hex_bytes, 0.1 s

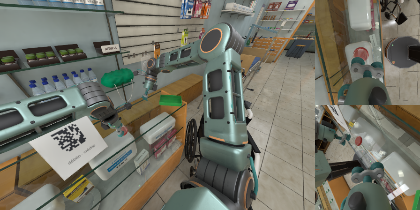R -75 343 497, -32 84 -45, -26 38 89, 40. L -185 416 335, 8 97 23, 37 19 -91, 0. Camera 1498, 0 62 79, 100 0 0

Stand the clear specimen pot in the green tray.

8267CB7FE8698747DB00080E7FD7B38858A5805FFF
